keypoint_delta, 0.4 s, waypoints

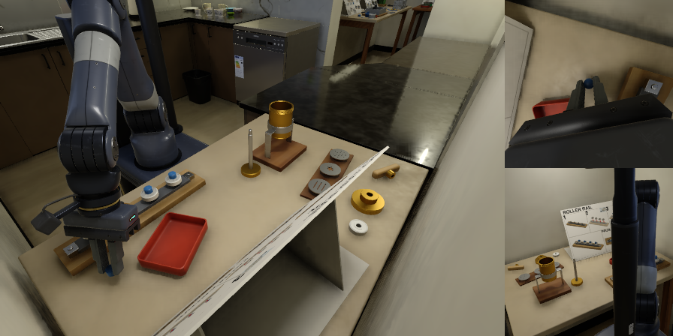R -266 444 283, -3 95 -31, -99 0 12, 18. Base. Camera 482, 0 61 79, 100 1 0

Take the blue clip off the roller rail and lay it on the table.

R500520499491500501511500499 B500500500
